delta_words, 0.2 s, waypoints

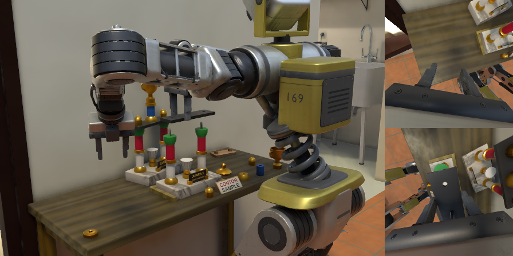R -41 282 1328, 0 100 0, -66 0 75, 55. L -214 327 1064, -10 91 41, 97 0 23, 54. Base. Camera 532, 0 24 97, 100 1 0

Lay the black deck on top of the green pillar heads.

R left 7 down 10 near 15 tipaway 0 close 10 L away 1 B500500500
